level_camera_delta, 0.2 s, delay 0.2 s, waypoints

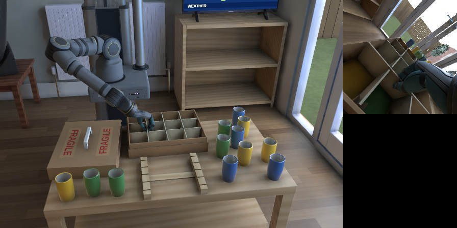R -108 749 1177, 11 99 0, 97 -10 20, 0, tips 13 35 104, 18 46 105, 2 45 105. Base. Camera 1256, 0 49 87, 100 0 0

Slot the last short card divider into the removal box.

R500498499501499499500t500500500i500502500m500502500 B500500500
